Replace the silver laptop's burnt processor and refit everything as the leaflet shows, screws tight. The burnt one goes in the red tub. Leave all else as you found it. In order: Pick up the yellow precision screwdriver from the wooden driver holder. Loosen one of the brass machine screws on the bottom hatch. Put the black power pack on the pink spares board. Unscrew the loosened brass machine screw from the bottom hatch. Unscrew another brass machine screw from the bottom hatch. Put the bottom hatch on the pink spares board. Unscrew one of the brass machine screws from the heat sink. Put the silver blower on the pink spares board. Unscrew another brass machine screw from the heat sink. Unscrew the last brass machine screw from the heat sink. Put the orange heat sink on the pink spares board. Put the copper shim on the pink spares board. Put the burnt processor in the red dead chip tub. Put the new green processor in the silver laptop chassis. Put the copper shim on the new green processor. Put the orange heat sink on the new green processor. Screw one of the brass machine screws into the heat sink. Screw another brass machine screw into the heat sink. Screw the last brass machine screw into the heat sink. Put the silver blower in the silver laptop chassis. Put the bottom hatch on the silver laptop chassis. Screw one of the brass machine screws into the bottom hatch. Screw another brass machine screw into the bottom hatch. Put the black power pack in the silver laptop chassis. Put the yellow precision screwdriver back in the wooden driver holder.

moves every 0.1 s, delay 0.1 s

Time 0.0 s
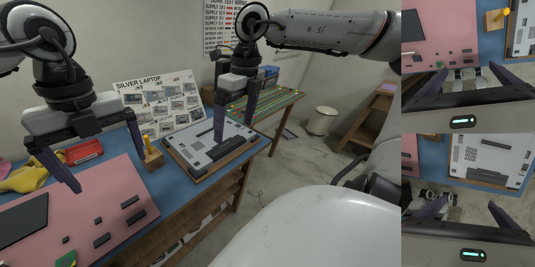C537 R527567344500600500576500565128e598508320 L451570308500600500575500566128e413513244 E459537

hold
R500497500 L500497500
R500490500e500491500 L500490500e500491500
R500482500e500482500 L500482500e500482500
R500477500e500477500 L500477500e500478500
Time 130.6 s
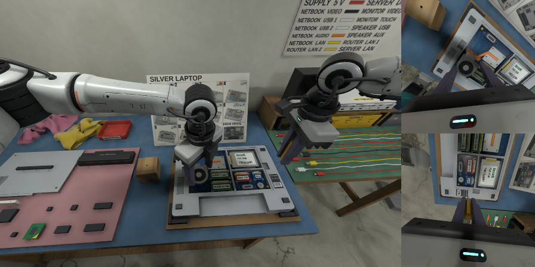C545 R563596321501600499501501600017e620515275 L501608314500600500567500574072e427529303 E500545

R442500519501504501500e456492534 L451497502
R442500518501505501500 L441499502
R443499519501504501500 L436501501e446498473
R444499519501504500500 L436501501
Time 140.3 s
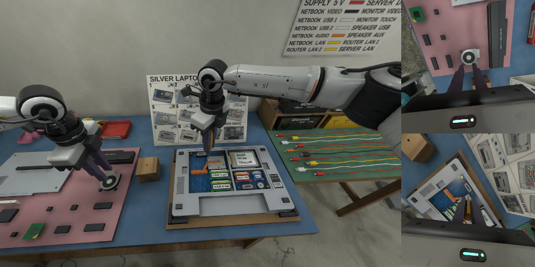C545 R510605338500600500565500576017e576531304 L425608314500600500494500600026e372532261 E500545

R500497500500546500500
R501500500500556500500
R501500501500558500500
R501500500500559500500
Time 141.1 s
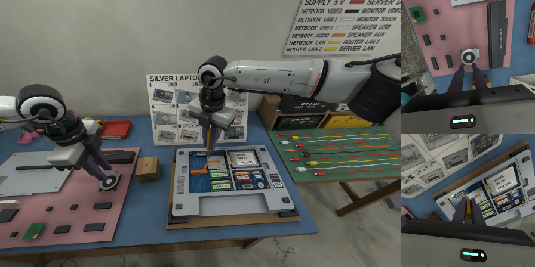C545 R510603339500600500583500445017e576528304 L425608314500600500495500600026e372532261 E500545

R501500499500559500500
R500500499500559500500
R500500500500558500500e500493499
R500500500501558500500
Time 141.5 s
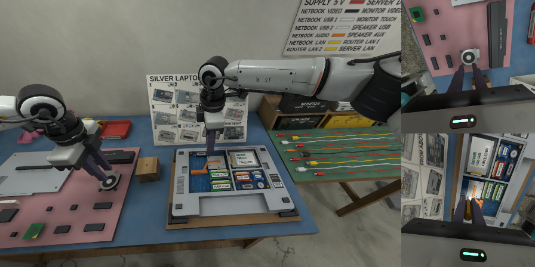C545 R510603338500600499499499400017e576527303 L425608314500600500495500600026e372532261 E500545

R500500499501559500500
R500500499500559500500
R500500500500558500500
R499500500500558500500
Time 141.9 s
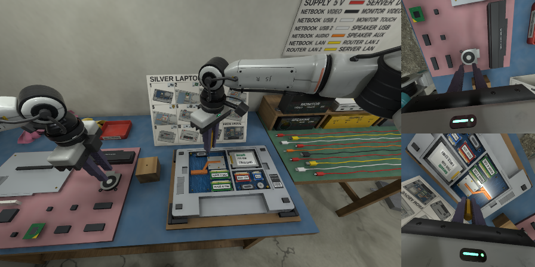C545 R510604338500600500422500438017e576525303 L425608314500600500494500600026e372532261 E500545

R499500499500558500500e496491499
R499500500500559500500
R499499500500559500500
R499500500500558500500
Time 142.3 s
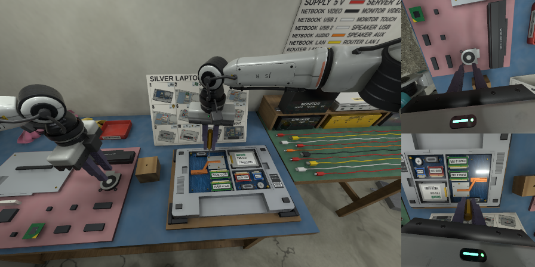C545 R510603338500600500402500521017e575521303 L425608314500600500494500600026e372532261 E500545

R500500500500558500500
R500500500500559500500
R500500500500559499500
R500501501500558499500
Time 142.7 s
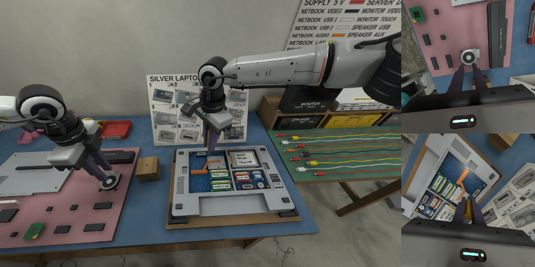C545 R510603338500600500455500589017e574519302 L425608314500600500495500600026e372532261 E500545

R500502501500554500500
R499504500500534500500
R500505500500508500500
R500505500500477500500
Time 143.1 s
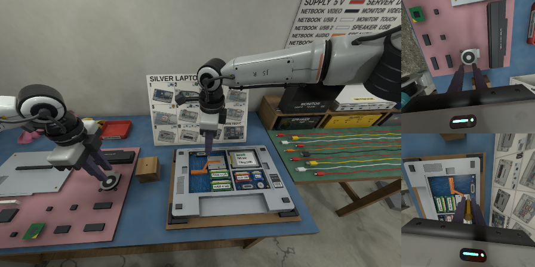C545 R509605338500600500515500599017e572517302 L425608314500600500494500600026e372532261 E500545

R501505500500453500500e503506501
R501505500500443500500
R501505500500441500500
R501505500500441500500
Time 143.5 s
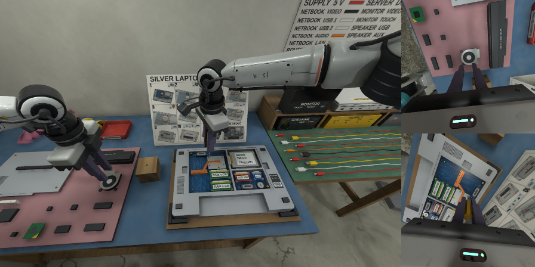C545 R510605338500600500450500587017e573519303 L425608314500600500494500600026e372532261 E500545

R501505500500441500500
R501505500500440501500
R501505501500440501500
R501505501500440501500
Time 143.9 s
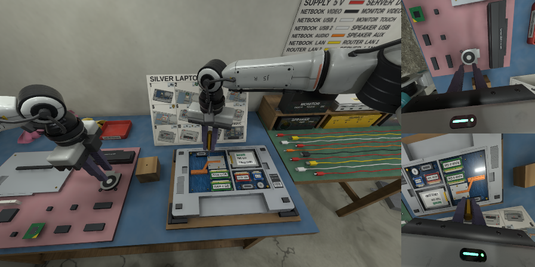C545 R510605338500600500401500516017e574522303 L425608314500600500494500600026e372532261 E500545

R500505501500440500500
R500505501500440500500e502504500
R500505501500441501500
R500505501500441501500
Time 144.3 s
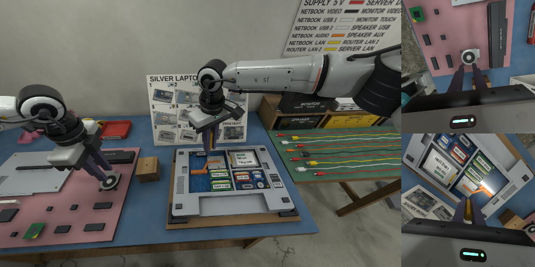C545 R510605338501600500425501434017e575524304 L425608314500600500494500600026e372532261 E500545

R500505501500440501500
R499505501499440501500
R499505501499440501500
R499505501500440501500
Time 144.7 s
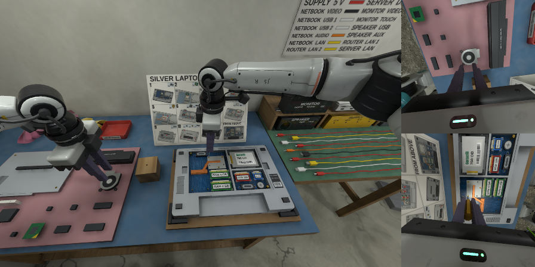C545 R510605338501600500492500400017e576527304 L425608314500600500494500600026e372532261 E500545

R499505500500441501500
R499506500499441501500
R499506500499440500500e501504500
R499506500499440500500e500503500
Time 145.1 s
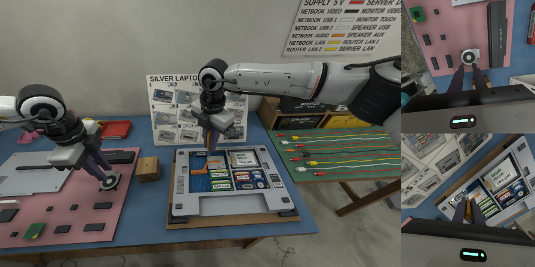C545 R510605339500600500579500439017e576529304 L425608314500600500494500600026e372532261 E500545

R499506500499440500500
R499506500499440500500
R499506499499440500500
R499506499500441501500
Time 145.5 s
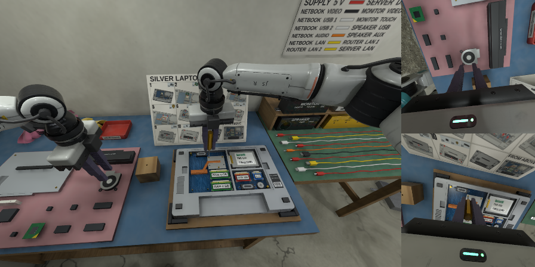C545 R510605339501600500597499524017e576530304 L425608314500600500494500600026e372532261 E500545

R500506499500445501500
R500506499499465500500
R500506500499487500500
R500506500500497500500
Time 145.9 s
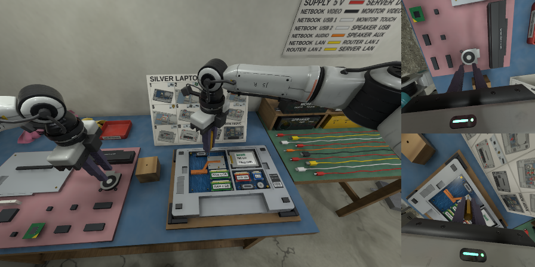C545 R510605339500600500565500576017e576531304 L425608314500600500494500600026e372532261 E500545

hold
hold
R500500500
R500495500499503500500
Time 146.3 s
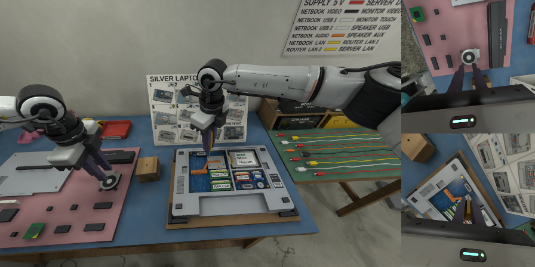C545 R510605339500600500564500577017e576531304 L425608314500600500494500600026e372532261 E500545

R500494500500524500500
R500497500500547500500e501494499
R501500500500556500500
R501500501500558500500
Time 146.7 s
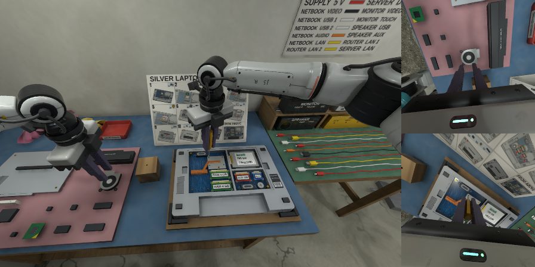C545 R510603338500600500592500540017e576530304 L425608314500600500494500600026e372532261 E500545

R501500501500558500500
R501500500500558500500
R501500500500559500500e501495499
R501500500500559500500
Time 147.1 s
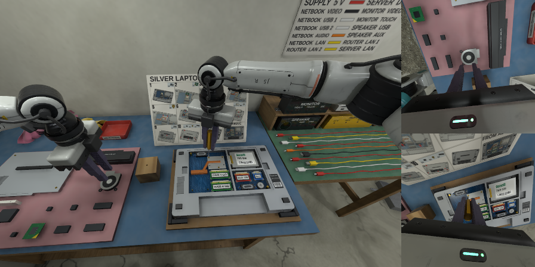C545 R510603339500600500594500465017e576529304 L425608314500600500494500600026e372532261 E500545

R500500499500558500500
R500500499501558500500
R500500499501559500500e500493499
R500500499500559500500
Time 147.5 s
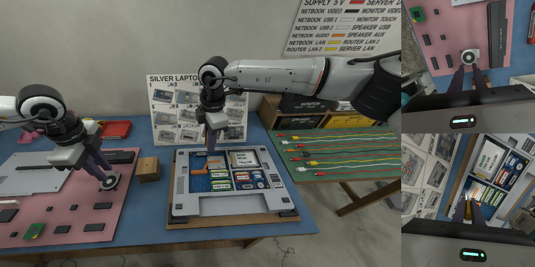C545 R510603338500600500521500402017e576527303 L425608314500600500494500600026e372532261 E500545

R500500499500558500500
R500500500500558500500
R500499500500558500500
R499499499500559500500e497491499
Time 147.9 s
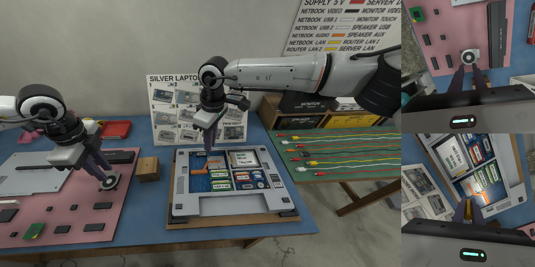C545 R510603338500600500438500422017e576524303 L425608314500600500494500600026e372532261 E500545

R499500499501559500500
R499500500501558500500
R500501500500558500500
R499500500500558500500
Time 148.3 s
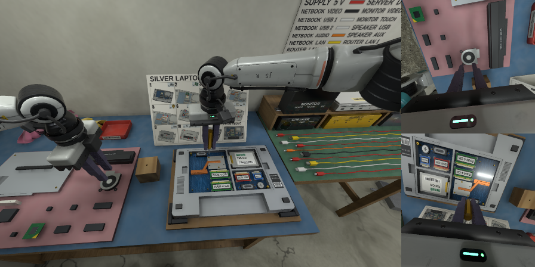C545 R510603338500600500400500499017e575521303 L425608314500600500494500600026e372532261 E500545

R499500500500559500500
R499500500500559500500
R500500501500558500500e495490498
R500500501500558500500
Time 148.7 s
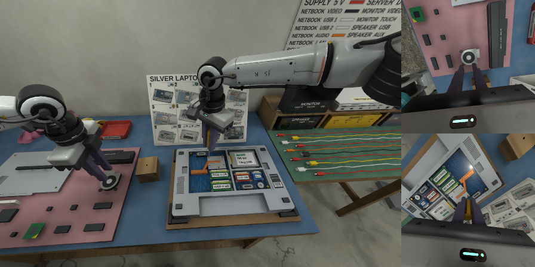C545 R510603338500600500436500577017e573519302 L425608314500600500494500600026e372532261 E500545

R500500501500559500500
R500502500500555500500
R500504500500534500500
R500505500500507500500
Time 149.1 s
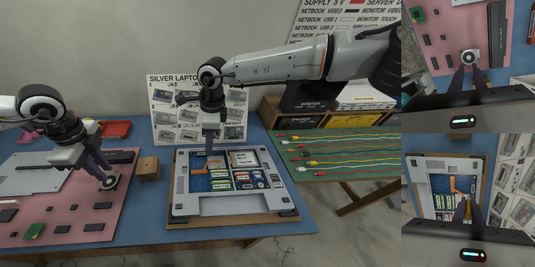C545 R510604338500600500512500599017e571514301 L425608314500600500494500600026e372532261 E500545

R500505500500477500500
R500505500500454500500
R501505500500443500500
R501505500500441500500
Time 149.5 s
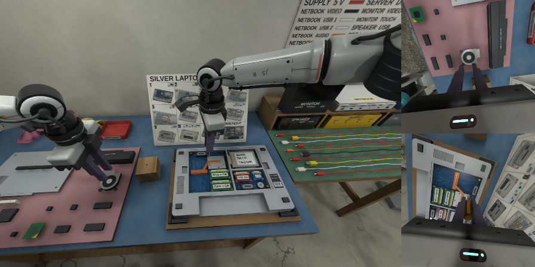C545 R509605338500600500470500595017e572516302 L425608314500600500494500600026e372532261 E500545

R501505500500440500500
R501505500500440500500
R501505500500441501500
R501505501500441501500e504507501
